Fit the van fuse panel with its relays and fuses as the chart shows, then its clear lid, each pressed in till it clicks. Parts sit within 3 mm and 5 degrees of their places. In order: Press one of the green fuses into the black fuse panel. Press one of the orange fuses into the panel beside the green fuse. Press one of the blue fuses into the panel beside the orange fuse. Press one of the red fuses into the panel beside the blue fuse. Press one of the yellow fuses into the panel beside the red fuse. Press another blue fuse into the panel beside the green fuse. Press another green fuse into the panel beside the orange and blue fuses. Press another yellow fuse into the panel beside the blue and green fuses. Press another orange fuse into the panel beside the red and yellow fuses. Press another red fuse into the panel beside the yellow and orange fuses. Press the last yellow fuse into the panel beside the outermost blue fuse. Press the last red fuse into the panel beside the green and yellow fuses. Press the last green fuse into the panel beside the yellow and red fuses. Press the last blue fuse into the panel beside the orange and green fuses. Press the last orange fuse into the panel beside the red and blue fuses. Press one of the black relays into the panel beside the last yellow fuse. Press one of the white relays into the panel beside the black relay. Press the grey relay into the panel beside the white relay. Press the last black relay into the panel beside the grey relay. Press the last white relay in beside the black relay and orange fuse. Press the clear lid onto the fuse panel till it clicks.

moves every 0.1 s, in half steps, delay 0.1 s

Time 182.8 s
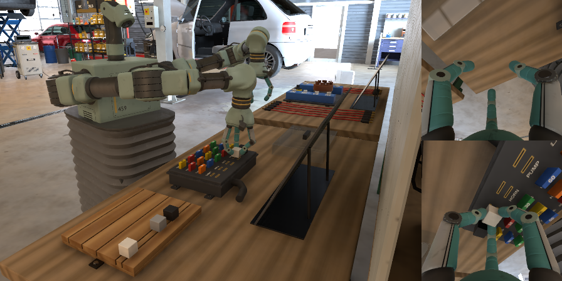C520 R523597498494600504413493549025t500482644i518511645m482511645e459538475 L548572582500600500452500412071t500543646i537478646m463478646e526534645

R496522499
R496524499t500527484m542480462
R496526499
R497530500t500530479i460477464m540477464
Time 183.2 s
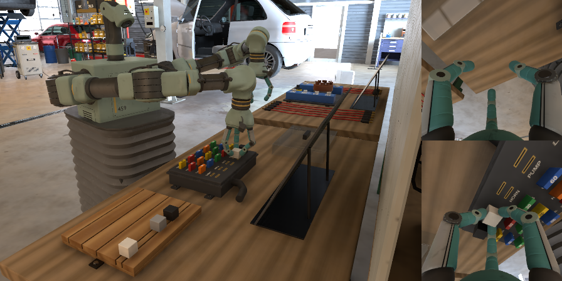C520 R523598498495600504413494549024t500482644i519511645m482511645e459539475 L547572582500600500452500412071t500543646i537478646m463478646e526534645

R497532500
R497528500t500531479i459476463m540476463
Rt500531479i459476462m541476462
Rt500532478i458476461m541475461
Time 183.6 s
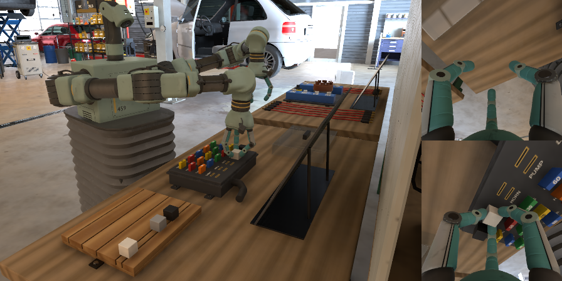C520 R523599498495600505413493549024t500483643i519510645m482511645e459539475 L547572582500600500452500412071t500543646i537478646m463478646e526534645

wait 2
R497512500t500525485i465481474m534480474
R496500501t500509496i486493494m513492494
R496498501t500499500i500500501m499500500
R496498501t500498500i501501500m499500500
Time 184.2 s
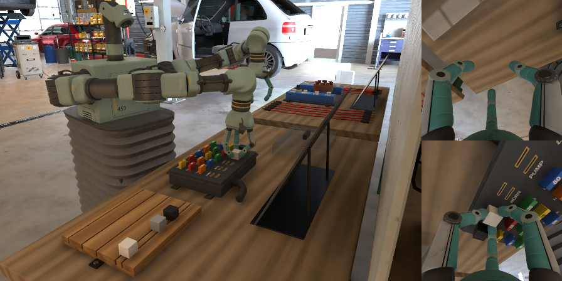C520 R523599498494600505413493549026t500482644i520510646m481513646e459539475 L548572582500600500452500412071t500543646i537478646m463478646e526534645

R494498500t500497500i502501500m498501500
R494494500i501501499m498500500
R494484500
R494470497
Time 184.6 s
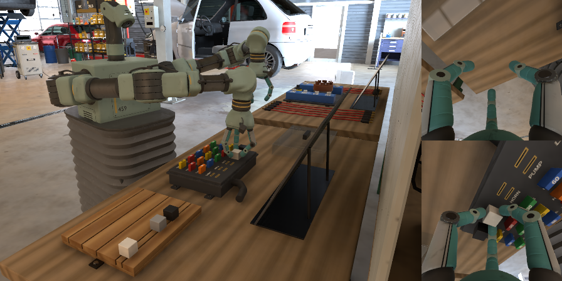C520 R523599498494600504413493549031t500479644i522511646m479513646e459538475 L548572582500600500452500412071t500543646i537478646m463478646e526534645

R487452484m499500500
R476442465499500499500
R455450432
R438468404499500499500t500497501i501502500m499501500
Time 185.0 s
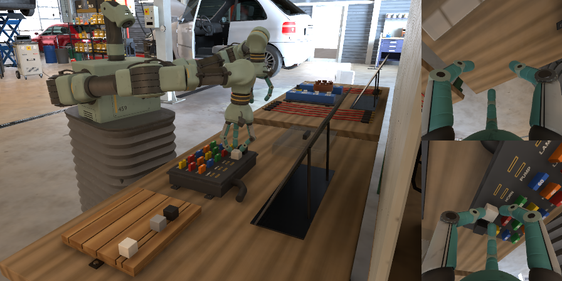C520 R521591494494600503413494549031t500479644i522511645m479513646e456533471 L548572582500600500452500412071t500543646i537478646m463478646e526534645

R427484381499500499500t500495502i502502501m498501501
R423496371499500499500t500495502
R420500368499500499500t500496502i501501501m498500501
R420502368499500499500m499500500e414508408
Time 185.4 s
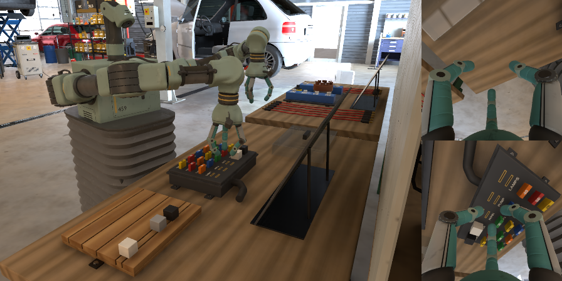C520 R510590475496600502413495549038t500474646i524513646m477514647e444531455 L548572582500600500452500412071t500543646i537478646m463478646e526534645

R419502370m499500500
R419502370500500497500t500499500i500501500
R419502367
R419504367497500497500
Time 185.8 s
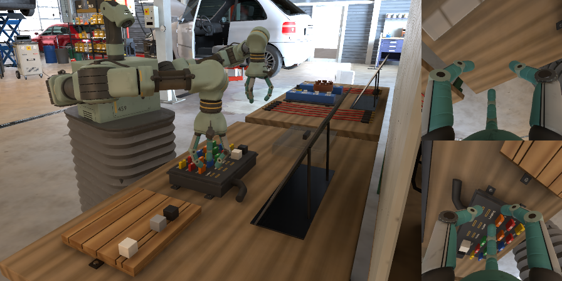C520 R498591455497600502413496549039t500472646i524514647m476514647e429532442 L548572582500600500452500412071t500543646i537478646m463478646e526534645

R419502367
R420502368497498497500
R420502368
R421504370
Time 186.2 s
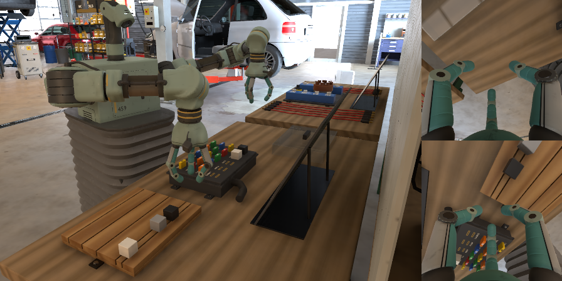C520 R486591434498600501413498549040t500472646i524514647m476514647e416532434 L548572582500600500452500412071t500543646i537478646m463478646e526534645

R424506375499500499500
R430510384
R440518402497500497500
R451526422
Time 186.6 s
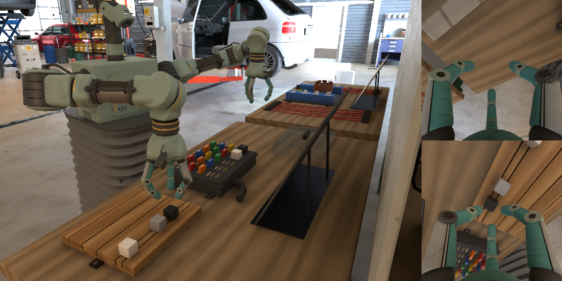C520 R475593416499600501413499549040t500472646i524514647m476514647e406533430 L548572582500600500452500412071t500543646i537478646m463478646e526534645

R466532449
R479530470
R489522489
R494510497
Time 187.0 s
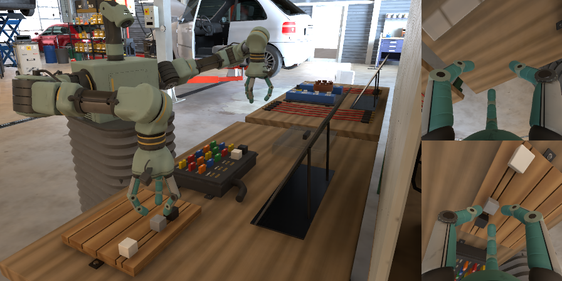C520 R471598410500600500413500548040t500472646i524514647m476514647e403536429 L548572582500600500452500412071t500543646i537478646m463478646e526535645

hold
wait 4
R499500501
hold
hold
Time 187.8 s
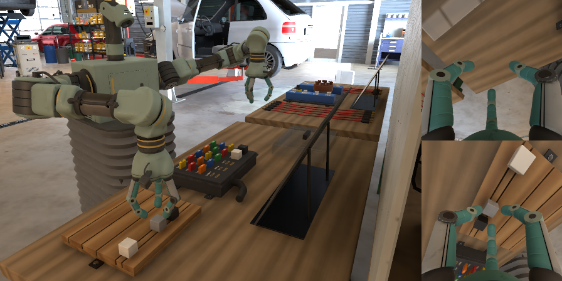C520 R471599410500600500413500548040t500472646i524514647m476514647e403536429 L548572582500600500452500412071t500543646i537478646m463478646e526534645

hold
R499510501
R499522501
R499532501
R497534500t500504500i497498500m504498500
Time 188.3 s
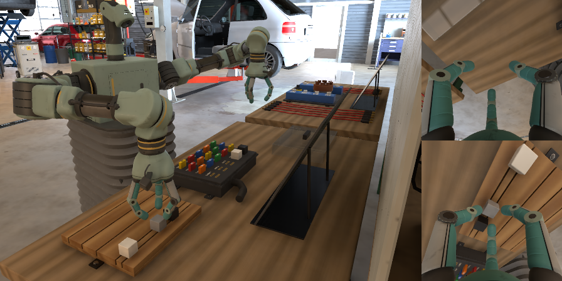C520 R471601410499600500413500549040t500472646i524514647m476514647e403538428 L548572582500600500452500412071t500543646i537478646m463478646e526534645

R497526500t500505500i496497500
R497518500m504498500
R497508500t500505500i496497500m504497500
Rt500501500i498499500m502499500
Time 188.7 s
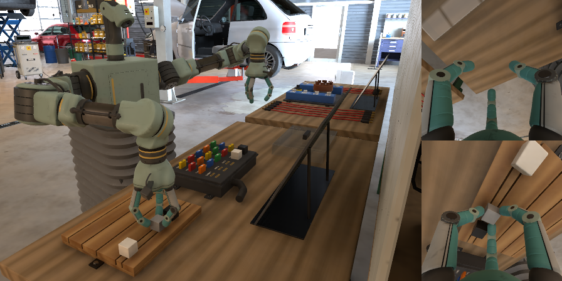C520 R471605410500600500413500548032t500477646i521512647m479512647e403540428 L548572582500600500452500412071t500543646i537478646m463478646e526534645

Rt500515493i480489489m520489489
Rt500528483i464480473m536480473
R497500500t500532479i460478466m540478466
Rt500529481i462479468m538479468
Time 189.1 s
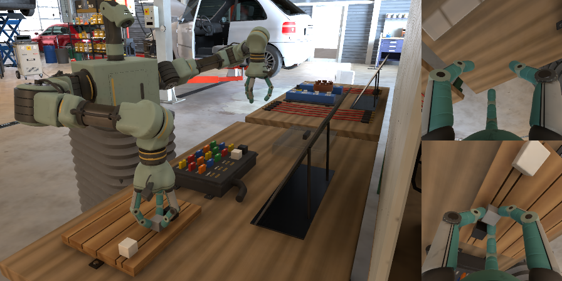C520 R471605410500600500413500548025t500481645i519510646m481510646e403540428 L548572582500600500452500412071t500543646i537478646m463478646e526534645

Rt500529481i461479467m539479467
R497496500t500529481i460479466m539478466
R497486500t500530480i459478464m540478464
R499470501
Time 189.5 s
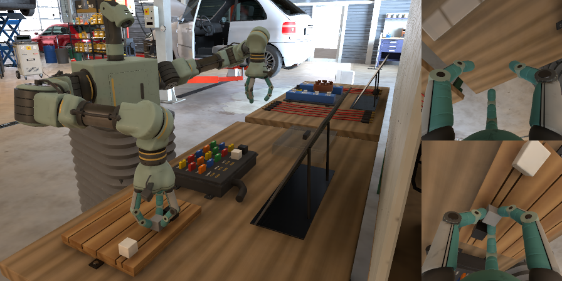C520 R471605410500600500413500549024t500482644i519510645m482510645e403540428 L548572582500600500452500412071t500543646i537478646m463478646e526534645

R499442504
R501420510i459478463m541478463
R517410534501500501500
R534414562
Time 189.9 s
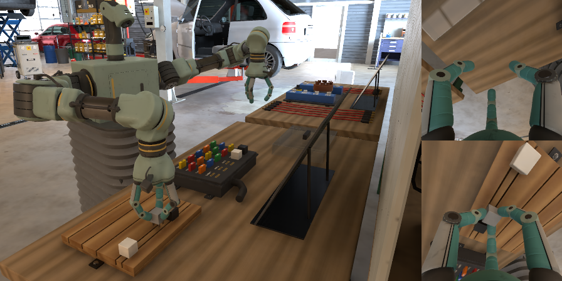C520 R472597410500600500413500549024t500482644i519510645m482510645e404535429 L548572582500600500452500412071t500543646i537478646m463478646e526534645

R551434594503500503500
R562458613
R569478623
R570488628501500501500
